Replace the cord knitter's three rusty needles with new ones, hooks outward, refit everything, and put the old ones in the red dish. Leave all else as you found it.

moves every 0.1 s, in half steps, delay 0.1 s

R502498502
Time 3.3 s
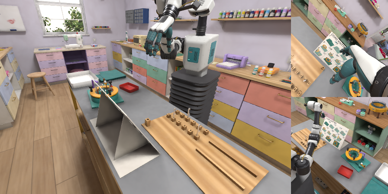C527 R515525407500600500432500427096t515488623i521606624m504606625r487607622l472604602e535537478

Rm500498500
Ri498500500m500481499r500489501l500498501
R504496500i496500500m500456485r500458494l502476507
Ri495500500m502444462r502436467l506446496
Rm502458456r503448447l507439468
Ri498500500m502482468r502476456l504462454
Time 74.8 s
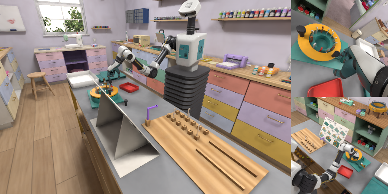C527 R436596509509600502402509483028t515517624i515576625m506543574r490540566l479539560e510591548

R500496468500516502500
R504496468498516502500
R512498470498516500500
R518498474500516500500i503493500
R526496478500514500500i503489500
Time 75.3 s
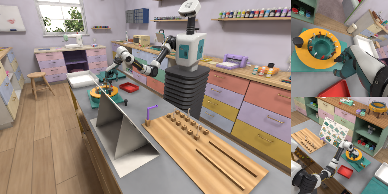C527 R436595502508600500400508500033t515517624i514586625m506543574r490540566l479539560e512587541

R532498480500516500500i503486500
R538498482500518498500i501483499
R538498498500518498500i500483499
R530498526500516500500i499496499
R510500544500518500500i499504500
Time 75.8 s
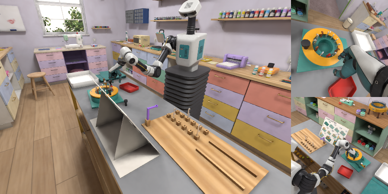C527 R444596501508600499401509515024t515517624i517569625m506543574r490540566l479539560e518588538

R482498542500518500500i499506500
R466496522500518500500i499505501
R468494494500518500500
R476494478500518500500
R484496474500516500500
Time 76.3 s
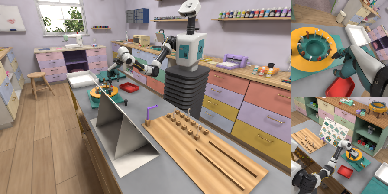C527 R437596505509600497406509532028t515517624i513577625m506543574r490540566l479539560e512585539

R490496470500514500500
R500496468500516502500
R508496470500516502500i503494499
R516496472500516500500i503490499
R522496472498516500500i503487499
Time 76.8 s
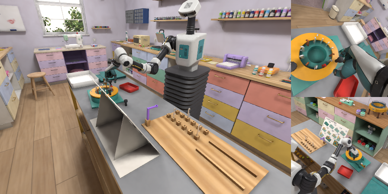C527 R435595498507600497412508546033t515517624i516587625m506543574r490540566l479539560e511578534

R526498470498516500500i501484499
R534498482500518498500i500483499
R540496510500518500500i499495500
R530496536500518500500i499503501
R502498546500516500500i498506501
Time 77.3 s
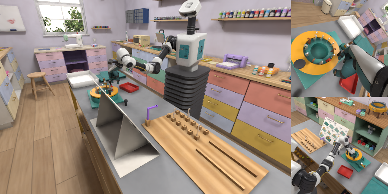C527 R442596497507600495420508560025t515517624i516572625m506543574r490540566l479539560e515579532

R478496534500516500500
R468498512500518498500
R470496492500518500500
R474494486500518502500
R476494490502512504500t500503500i502496500
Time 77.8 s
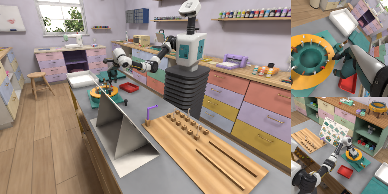C527 R435596501506600494431508572030t515517624i513580625m506543574r490540566l479539560e509573532

R476496506510506510500t500509499i503486499m500500499r500500499l500500499
R480498516512500512500t501515498i503480497m500500497r500500497l501500497
R490498514t501519496i503478495
Rt501515496m500500497r500500497l501501497
R504494500t501516496i502484496m500500497r500500497l501500498
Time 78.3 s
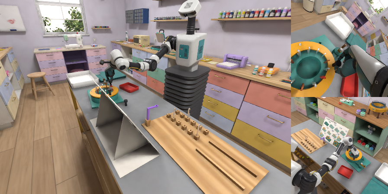C527 R430596503501600500433500574010t516529623i516564624m507543571r490540563l479539557e507572533

R504494500500488502500m500500497l500500498
R504494500500464502500t501516495i502484495m500500497r500500497l500500498
R504494500500436500500t501518495i502482494m500500497l500500498
R502494500500412500500m500500497r500501497l500501498
R502494502500398500500i502481494m500500497l500501498
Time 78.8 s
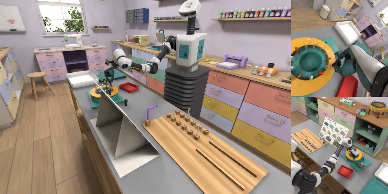C527 R430596503500600500408500539009t516529624i516564625m507544566r490540559l479540553e511582537

R504492502500392500500
R502492502500392500500t500518494m500501498r499501498l500501498
R502492502500390502500
R502492502500392502500
R502492502498392500500m500501499r500502499
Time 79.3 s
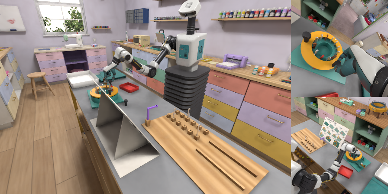C527 R430595503500600501417500445010t518530624i515564625m507544563r490541556l478541551e505591553

R502492502498392498500
R502492502500390498500
R502492502500392498500t498518494
R500492500498392498500
R500492500498400498500
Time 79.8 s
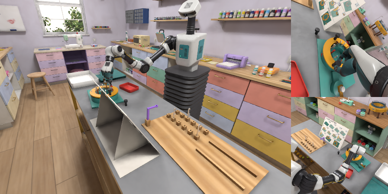C527 R430595503500600501501501400010t517529624i515564625m507545562r490543556l478541551e490580561

R502490502498416500500
R502490500498442500500
R504494500500470498500
hold
R504496502
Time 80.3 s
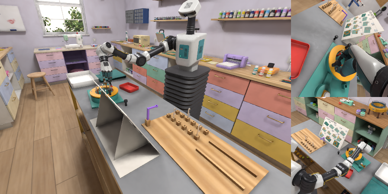C527 R430595503500600500545500411010t515530624i515564625m507545562r490543556l478541551e485567556

hold
hold
R504484500500506500500
R504470500500512500500
R504454502500530500500
R504446502500546500500
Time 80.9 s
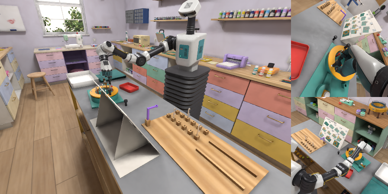C527 R430591503500600500538500408010t515530624i515564625m507545562r490543556l478541551e486568557

R504448502500546500500
R504458500500538500500
R502474498500522500500
R502490500500508500500
hold
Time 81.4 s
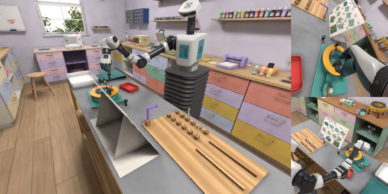C527 R430581503500600500508500400010t515530624i515564625m507545562r490543556l478541551e487572559

hold
R504496500
hold
B503503504
B511512516
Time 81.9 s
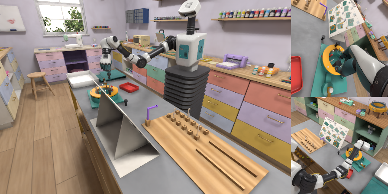C527 R431581503500600500508500400010t515530624i515564625m507545562r490543556l478541551e487572558

B521524531
B528534543
B533540550
B533540550
B528534542
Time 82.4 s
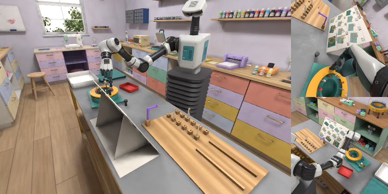C527 R448582449500600501525500403010t515530624i515564625m507545562r490543556l478541551e493572519

B519523529
B508510513
hold
hold
hold
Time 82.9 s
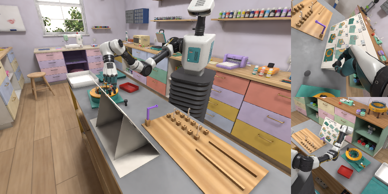C527 R452581442500600500528500404010t515530624i515564625m507545562r490543556l478541551e495572508

hold
hold
hold
hold
hold
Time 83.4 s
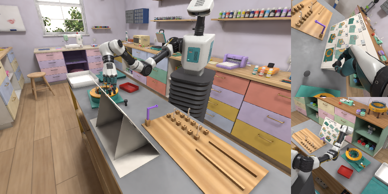C527 R452581441500600500528500404010t515530624i515564625m507545562r490543556l478541551e496572507

hold
hold
R514500520500504500500
R524506544500508500500
R536514572500512500500
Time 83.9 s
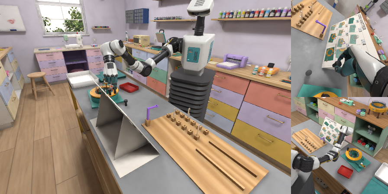C527 R454582445500600500525500403010t515530624i515564625m507545562r490543556l478541551e495577511

R546518590500516498500
R554520602500518496500
R556522602500518496500
R550532588500516498500
R540544566500512498500
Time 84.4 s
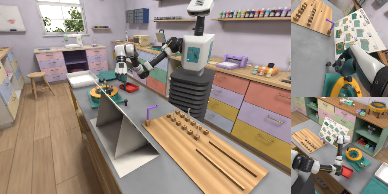C527 R467589469501600499510499401010t514530624i515564625m507545562r490543556l478541551e492589549

R526554540
R514558518500502498500
R506562506500502498500
R502562502t502518494i503481493
R502558500
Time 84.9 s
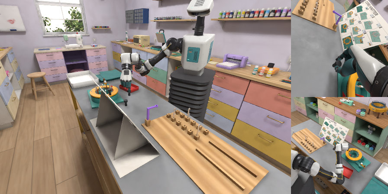C527 R470606475502600499507499400010t514530624i515564625m507545562r490543556l478541551e496592564

R502550500
R502534500
R502518500
R502506500
hold
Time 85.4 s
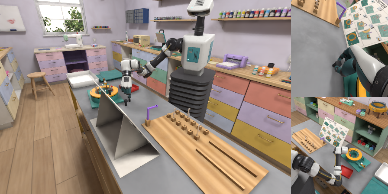C527 R470614475502600499507499400010t515530624i515564625m507545562r490543556l478541551e500596564

hold
Rt501510497i502489497
Rt500501500i500499500
Rt500498500i500502500
Rt500496500i500504500
Rt500494500i500506500m500500502r500499502l500499501
Rt500494500i500506500m500498507r500498504l500499503
Ri500504500m500498507r500499503l501498507
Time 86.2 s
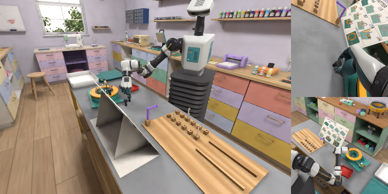C527 R470614475502600499507499400019t515523624i515571625m507545565r490542557l478541552e500596564

Rm500499508r500499506
Rm500500505l500500503
Rt501500501m499500504l500500502
Rr500500502l500500502
Rr500500502
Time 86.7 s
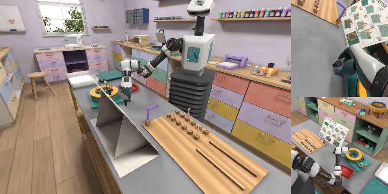C527 R470614475502600499507499400022t515521624i515573625m506543574r490541564l478539559e500596564

Rr500500502
R504484500
R504462500r500499501
R502436500
R502416500
R494412498502508500500
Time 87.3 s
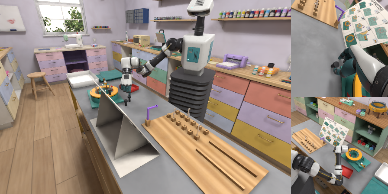C527 R470605475502600499507499400021t515521625i515573625m506543574r490540566l478539559e495591563

R480416496500526500500
R460436490500548500500
R440462486500570502500
R426482482502586502500
R422494482502594502500
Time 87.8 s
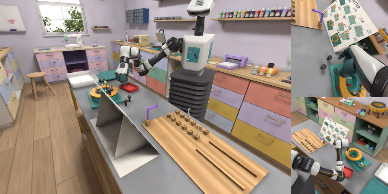C527 R459589473501600499467499406021t515521625i515573625m506543574r490540566l478539559e494592549

R422498482502596502500
R426498484502592502500
R436498486504578502500
R456500490504556502500
R474500494502534504500
